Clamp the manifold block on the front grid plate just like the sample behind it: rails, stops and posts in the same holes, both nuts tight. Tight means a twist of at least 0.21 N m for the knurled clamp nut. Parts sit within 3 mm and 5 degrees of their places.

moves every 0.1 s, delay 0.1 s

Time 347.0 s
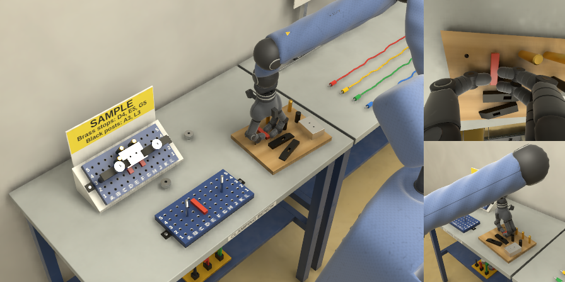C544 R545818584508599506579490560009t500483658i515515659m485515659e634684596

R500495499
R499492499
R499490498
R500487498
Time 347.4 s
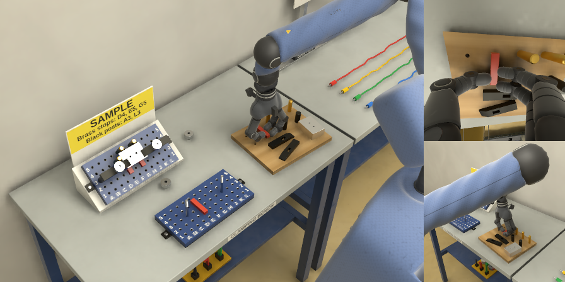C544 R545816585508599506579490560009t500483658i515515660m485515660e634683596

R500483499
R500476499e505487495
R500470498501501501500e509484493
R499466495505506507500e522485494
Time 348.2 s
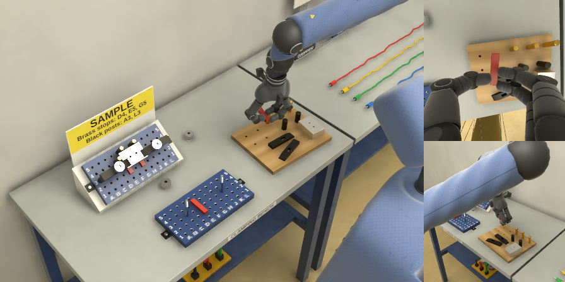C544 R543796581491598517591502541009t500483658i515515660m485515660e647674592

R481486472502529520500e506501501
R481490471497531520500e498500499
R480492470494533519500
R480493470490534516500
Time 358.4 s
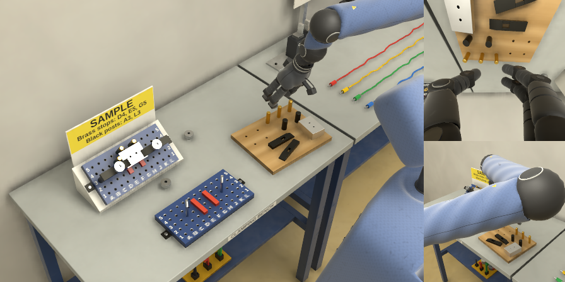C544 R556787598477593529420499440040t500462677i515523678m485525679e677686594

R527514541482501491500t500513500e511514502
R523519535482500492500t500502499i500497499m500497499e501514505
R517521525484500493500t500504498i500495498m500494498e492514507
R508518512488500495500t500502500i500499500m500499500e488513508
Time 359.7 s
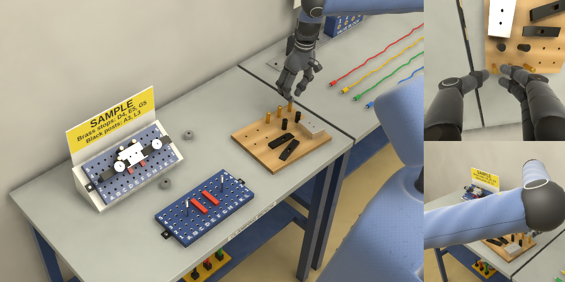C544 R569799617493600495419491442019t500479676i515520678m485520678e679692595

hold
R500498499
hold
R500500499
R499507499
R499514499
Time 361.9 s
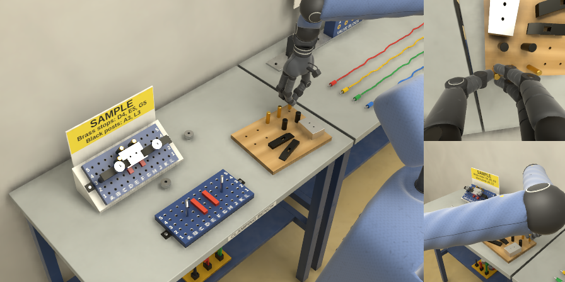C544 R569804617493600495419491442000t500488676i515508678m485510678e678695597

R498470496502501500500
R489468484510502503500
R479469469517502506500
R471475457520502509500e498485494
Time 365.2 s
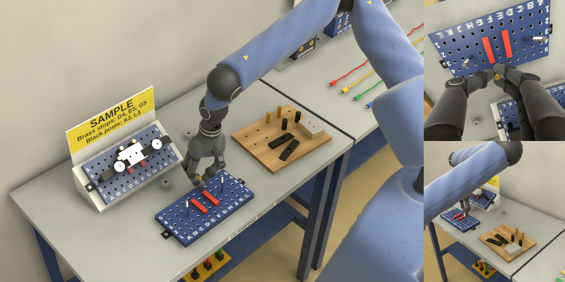C544 R493804525488599498408488462000t500489676i515507678m485510678e589684584

R500507499
hold
hold
hold
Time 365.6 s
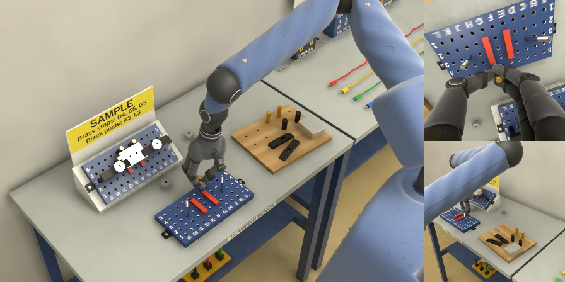C544 R493807525488599498408488462000t500489676i515506677m485509677e589686584

R500498498
R500496498
R500496498498500500500t500503499
R501497499496500501500
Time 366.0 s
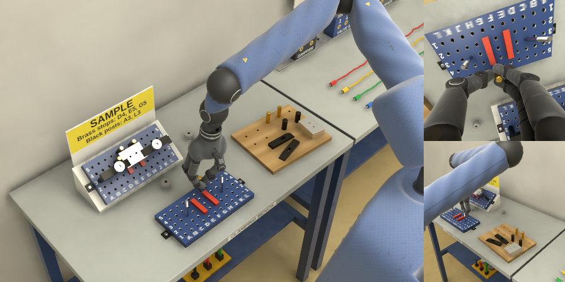C544 R494806525488599498408488462000t500489676i515506677m485510677e589686584

Rm500497499
hold
R500498498
hold
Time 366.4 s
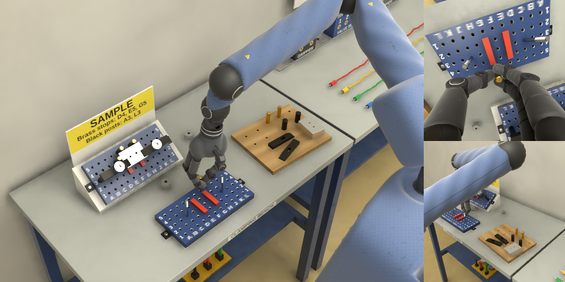C544 R494806525487599494408486462000t500489676i515506677m485510677e591687586

Ri500498499
hold
hold
R501500498
hold
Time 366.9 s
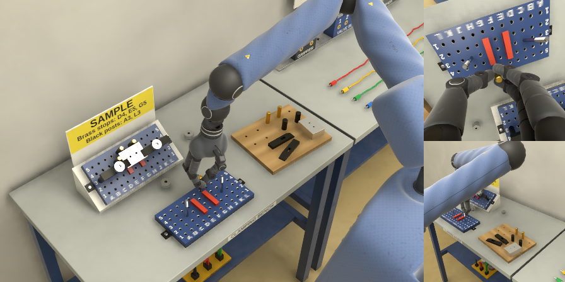C544 R494806525487599494408486462000t500489676i515506677m485509677e592687586

hold
hold
R499499499501500500500
R499499499502500500500
hold
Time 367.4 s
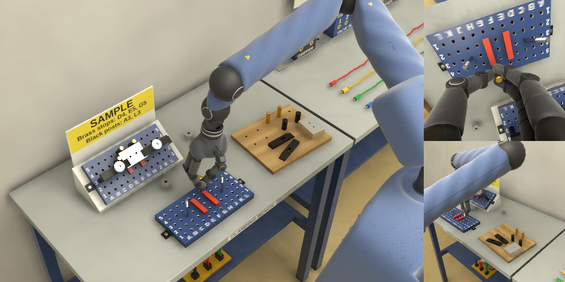C544 R494806525487599495408486462000t500489676i515506677m485509677e591687586

hold
R500498500501500500500
R499498500502500500500
hold
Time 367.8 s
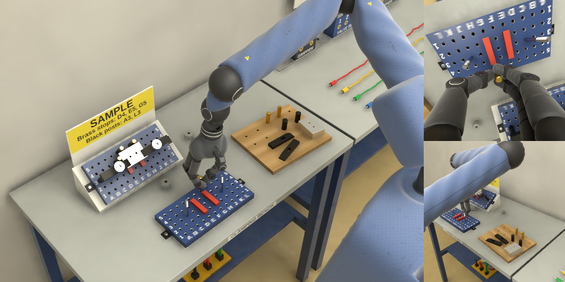C544 R494806525487599497408487462000t500489676i515506677m485509677e591686585

R500499498
hold
hold
hold
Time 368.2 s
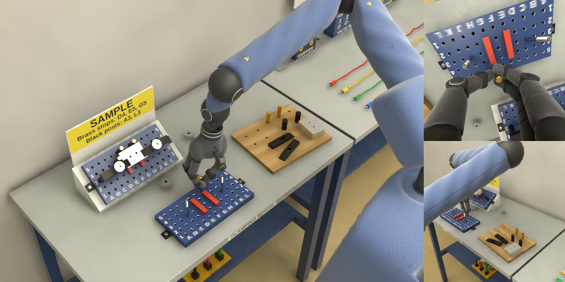C544 R494806525487599497408487462000t500489676i515506677m485509677e590686585

R500500498499500501500
R500502498e503503503
R500505498
R500507498
R500508499
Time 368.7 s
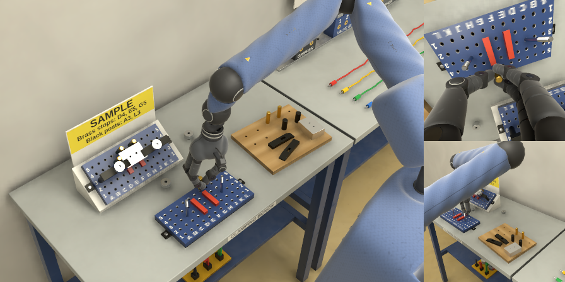C544 R494807525486599497409486462000t500489676i515506677m485509677e590686585

R500504499
hold
hold
hold
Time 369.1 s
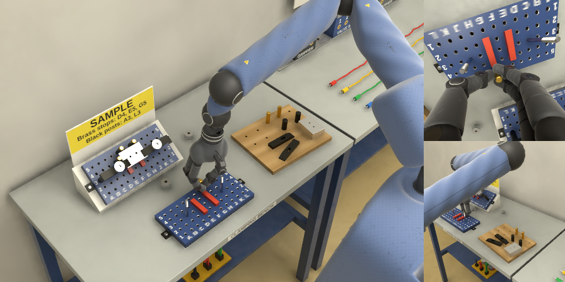C544 R494810525486599497409486462000t500489676i515506677m485509677e590688586

R500502499t500502499i500500499m500498499
R500504499t500498500i500505501m500502500
R500504499t500493501i500510501m500507501
Rt500492501i500511502m500508501
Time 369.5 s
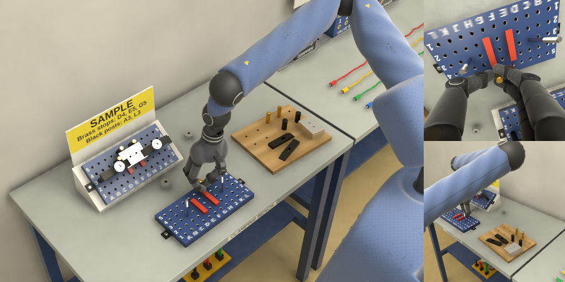C544 R494810525486599497409486462000t500488676i515507676m485510677e590689586

Ri500512502m500507501
Ri500511502m500505500
Ri500508501m500504500
Ri500501500m500501500
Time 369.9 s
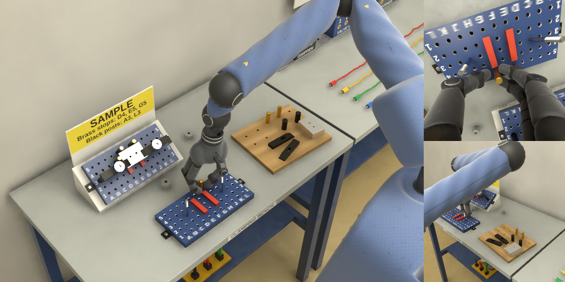C544 R494811525486599496409486462015t500481677i515519678m485518678e590689586

Ri500498500m500499500
Ri500497500
R500498498
R500490498
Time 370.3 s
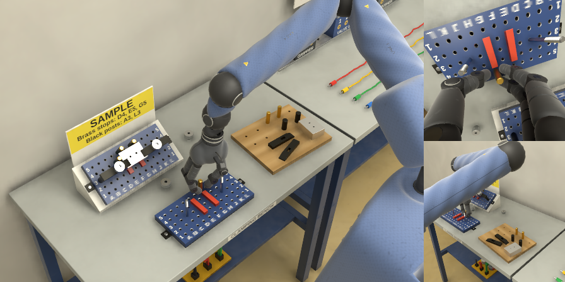C544 R494811525486599496409486462015t500481677i515519678m485518678e590689586

R500479499i500499500
R500472500501500501500e509483497
R502470501502501503500e513481497
R510472510506503508500e527482503
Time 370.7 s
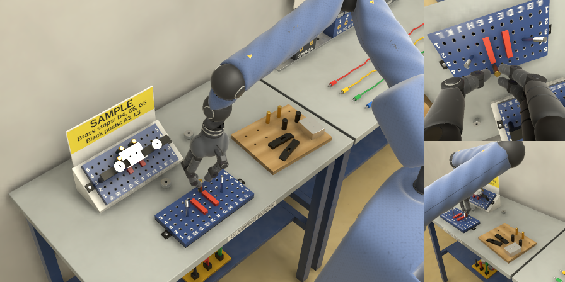C544 R494803526485599497409485462014t500481677i515518678m485518678e592685585

R520476523510504513500e543485510
R529481535513505516500e553490514
R533486541513507515500t500497500i500502500m500502500e555495514
R534492544511508511500e552500513
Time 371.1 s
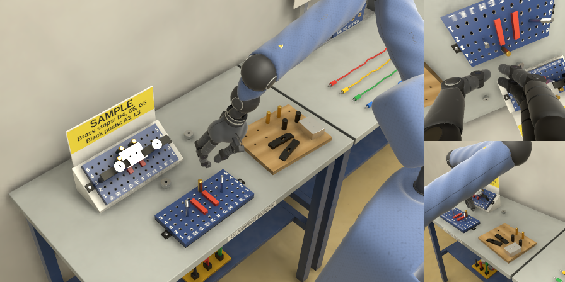C544 R503793537467593513410473465014t500481677i515518678m485518678e608677588

R534494545508508506500i500502500e550503512
R534497545505508502500e549506511
R533498546503509500500e548508510
R534499546502509499500e547509508
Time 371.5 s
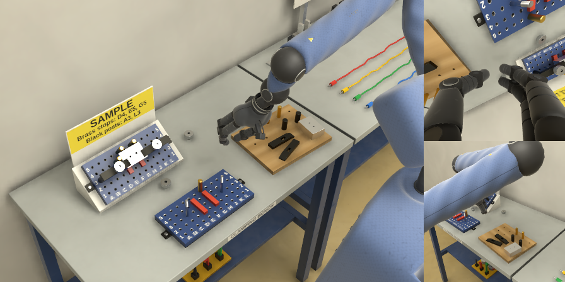C544 R518791557461589526409469473019t500478677i515520678m485520678e630678593

R534499546501509498500e546509506
R533500546499509497500e546512505
R533502547497508495500e545513504
R533503548492507492500e541515503
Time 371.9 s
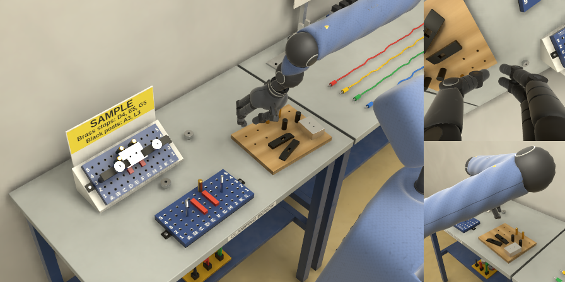C544 R532792578468590530406471485019t500478677i515520678m485520678e650681595

R532505546487506489500e532514503
R527508541483505488500e519513503
R522510534482503488500
R514512522486502491500
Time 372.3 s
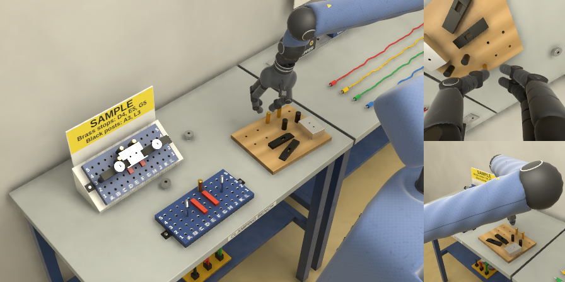C544 R546795596484598512401484497019t500478677i515520678m485520678e664687596

R507511512491501494500
R503507504495501497500
hold
hold
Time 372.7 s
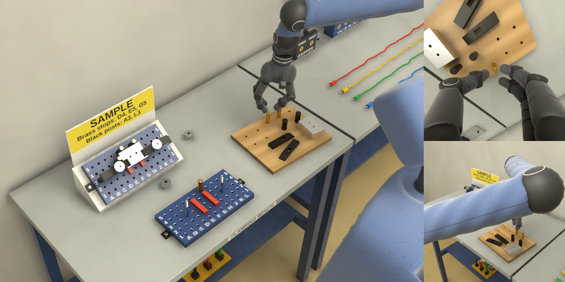C544 R549800601491600499400491500019t500478677i515520678m485520678e663691598

hold
hold
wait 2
R499498498
hold
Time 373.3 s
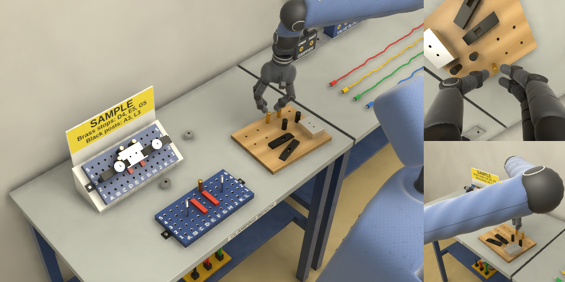C544 R549800601491600500400491500019t500478677i515520678m485520678e663691598

hold
hold
R499506499
R499513499
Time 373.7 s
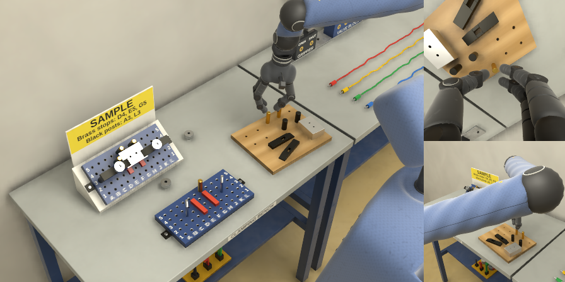C544 R549800601491600500400491500019t500478677i515520678m485520678e663691598

R500517499
R500515498t500504500i500495500m500496500
R500509498t500505500
R500502498t500505500i500494500m500495500e498500500
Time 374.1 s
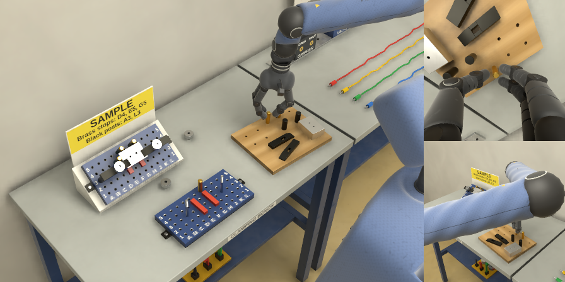C544 R549807601491600499400491500015t500480677i515518678m485518678e662694599

Rt500505500i500494500m500495500e499497499
Rt500505500i500494500m500495500
R500499499t500505500i500494500m500495500
Rt500505500i500495500m500495500
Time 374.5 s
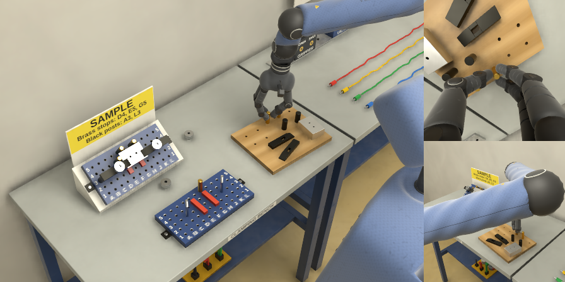C544 R549807601491600500400491500003t500486677i515511679m485513678e661693599

Rt500499500m500495500
Rt500502499i500498499m500499499
Rt500505498i500496498m500497498
R500496498i500496498
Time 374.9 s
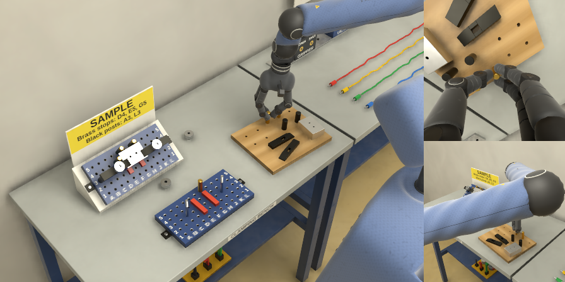C544 R549807601491600500400491500000t500487677i515508679m485510678e662694599

R500491498t500506498
R499485499i500496498m500496499
R499481498501500500500
R498476495505500502500
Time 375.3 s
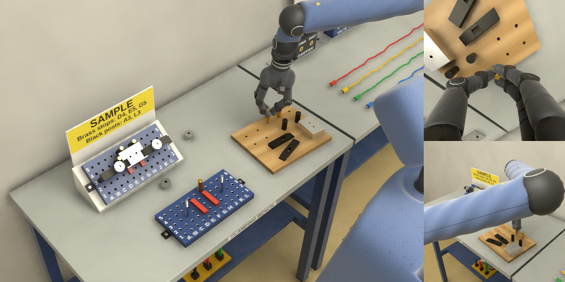C544 R549803601491600500400491500000t500489676i515506678m485511678e662692599

R495472490509500504500
R487469477514500507500
R477469464516500510500e495480493
R470474455515500510500e483481495
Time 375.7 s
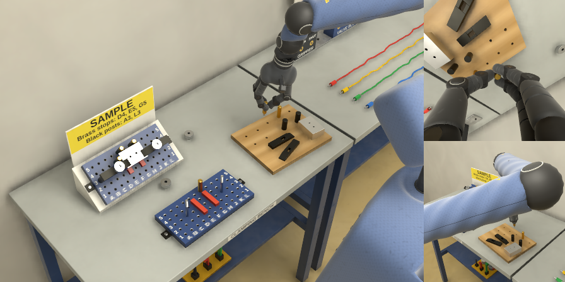C544 R545792595483597515401483498000t500489676i515506677m485511678e664687596

R466481451511499510500e472483495
R465489450506498508500e466487496
R464491450502498506500e462489497
R465494451498498504500e460492496
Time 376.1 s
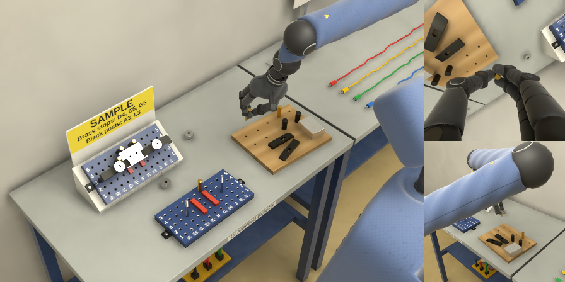C544 R530785575470591528405471494000t500489676i515506677m485511678e652678594

R465496451497498503500e459494496
R464498450496498503500e458496495
R464499450496497503500e457498494
R464500450496497502500e456499492
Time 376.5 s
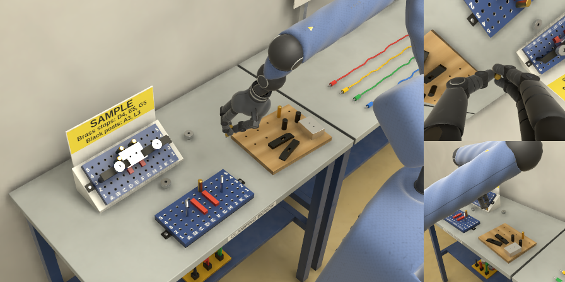C544 R514784555466591524406467493000t500489676i515506677m485511678e632673591

R464501450495498501500e455501491
R464503451493498497500e453503490
R463505451491497494500e450505488
R463509452490498490500e445509485
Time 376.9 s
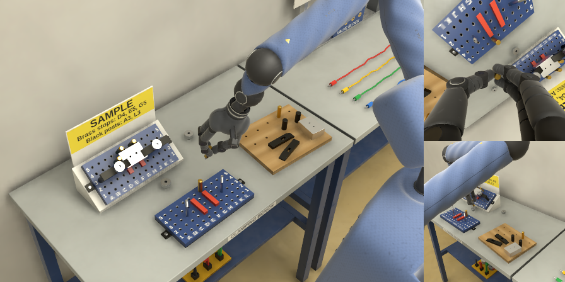C544 R499786534467593515406468492000t500489676i515506677m485511678e610672586

R465515455490498488500e443513483
R474523466492499489500e452519487
R484529479494499491500e464523493
R494526491497499495500e480521499
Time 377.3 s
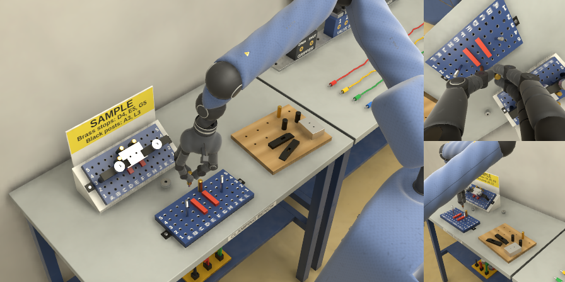C544 R486794518483598503402483494000t500489676i515506677m485511678e586676578

R499518497e492515503
R501509498e498508503
R500503499
hold
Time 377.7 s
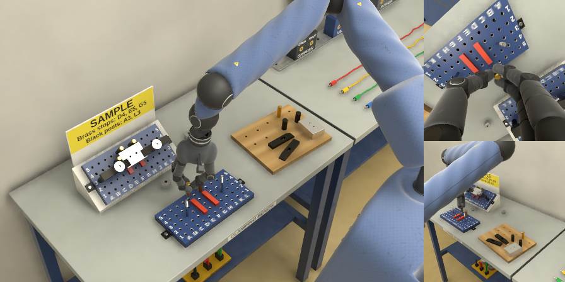C544 R485801517486599501401486493000t500489676i515506677m485511678e580682578

hold
R500501499502500500500
R501504499504500499500
R501503499
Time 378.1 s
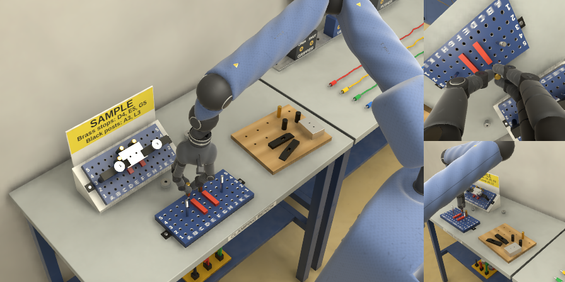C544 R485802517486599502401486493000t500489676i515506677m485511678e579682577

R500500499502500500500
hold
hold
R500499498
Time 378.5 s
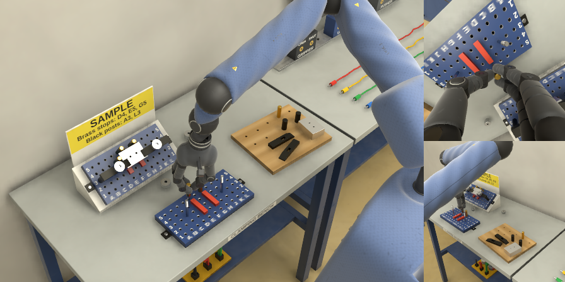C544 R486803517486599505401487492000t500489676i515506677m485511678e578681576

R499500497
R499503497
R500505498
R500507499
R500508499
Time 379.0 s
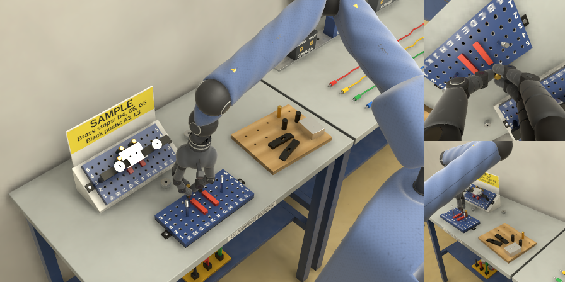C544 R485805517486599505401487492000t500489676i515506677m485511678e577682576

R500506499
hold
hold
R500502499t500503499i500499500m500497499
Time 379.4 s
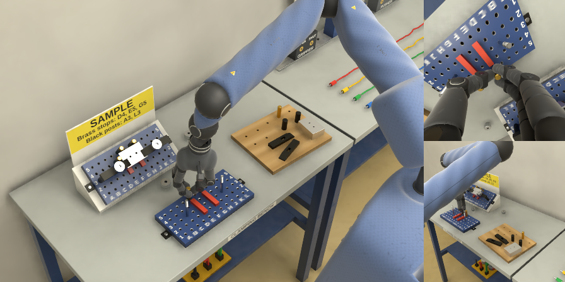C544 R486807517486599505401486492000t500489676i515506677m485511678e576684576

R500504499t500498499i500504500m500501499
R500504499t500493500i500510501m500505499
Rt500492501i500512502m500507500
Rt500493501i500512502
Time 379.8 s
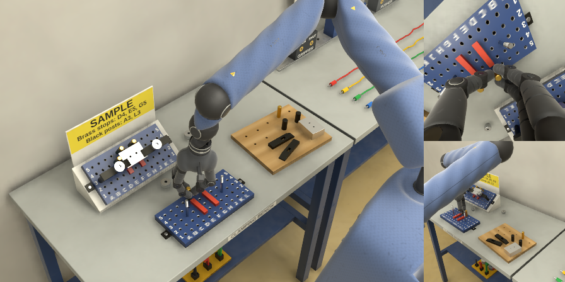C544 R486808517486599505401486492000t500487676i515508676m485512678e576685577

Rt500497500i500509501m500504500
Rt500499500i500506500
Ri500501500m500501500
Ri500498500m500499500
